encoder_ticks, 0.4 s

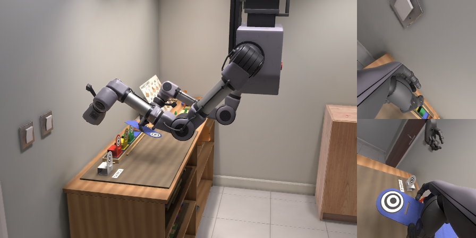R joints 12 -8 104 22 -84 -48, 527 -143 160, 14 3 -99, 64 76 11, 37, tips 15 11 114, 24 81 114, 5 45 63, -12 42 56, -28 39 52. L joints 36 2 86 41 -80 91, 684 126 334, 24 -96 -12, -59 -24 77, 16, tips 16 -31 123, 22 -62 125, 5 -63 124, -11 -40 66, -27 -38 59. Torso joints 686. Base. Camera -37 1751 853, 20 -93 -31, -98 -21 0
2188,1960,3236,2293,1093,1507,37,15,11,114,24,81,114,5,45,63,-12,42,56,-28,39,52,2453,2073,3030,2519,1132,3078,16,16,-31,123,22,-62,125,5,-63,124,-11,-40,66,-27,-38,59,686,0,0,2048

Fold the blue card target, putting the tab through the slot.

2330,1947,3132,2451,1029,1245,22,16,26,111,23,66,110,5,45,63,-11,41,57,-27,39,52,2537,1962,2871,2416,1098,3081,18,15,-30,125,22,-63,125,5,-63,126,-11,-41,66,-27,-38,60,686,0,0,2048
